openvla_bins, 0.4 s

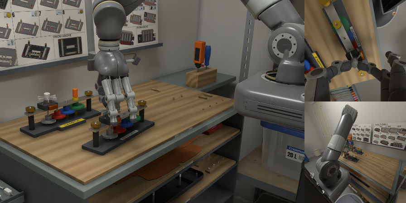R -128 19 1078, -3 95 31, 51 28 -81, 14, tips 0 -22 158, 30 95 176, 0 16 161, -30 95 176. Base. Camera 1375, 4 -95 -32

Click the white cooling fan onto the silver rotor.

128 128 128 128 128 128 25 128 125 129 128 124 130 128 133 130 128 123 130 128 128 128
